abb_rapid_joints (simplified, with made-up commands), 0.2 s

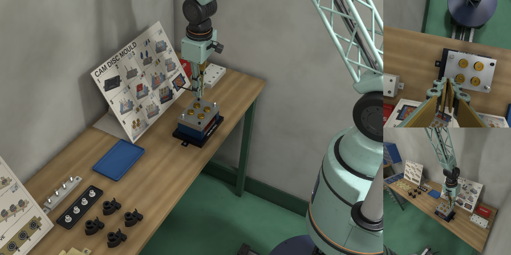R joints 11 38 121 0 21 166, 662 -129 128, 0 0 -100, -4 100 0, 4. Torso joints 162. Camera 54 994 1122, 36 -64 -68, -87 -50 1
MoveAbsJ [11.5,38.4,121.1,-0.3,20.6,166.3], v10, fine, tool0;
g_MoveTo 4.0;
Set_torso [161.9];

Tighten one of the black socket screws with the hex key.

MoveAbsJ [11.6,38.2,121.4,0.6,20.1,163.2], v20, fine, tool0;
g_MoveTo 0.0;
